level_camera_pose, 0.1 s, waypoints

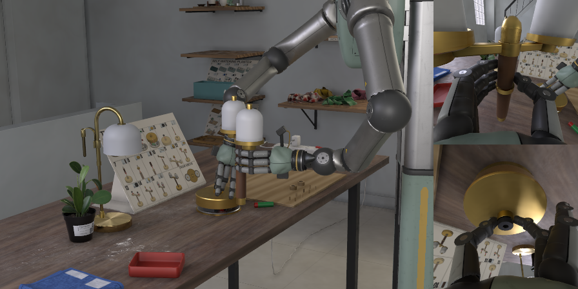R -5 579 2035, -30 95 -5, 19 1 -98, 25, tips 0 -22 144, 23 89 140, 0 20 146, -23 89 140. L 65 417 1765, -95 1 32, 32 -1 95, 22, tips 0 20 144, 23 -19 146, 0 -20 146, -23 -22 146. Base. Camera 653, 0 21 98, 100 2 0
R499645759470595495519501402025t500500500i500500500m500500500r500500500 L516604691405501532532499595022t500500500i500500500m500500500r500500500 B500500500

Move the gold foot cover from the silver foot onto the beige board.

R499635759470595495519501402010t500525489i500494504m500464481r500501499 L516604691405501532532499595008t500472487i500517493m500517493r500518493
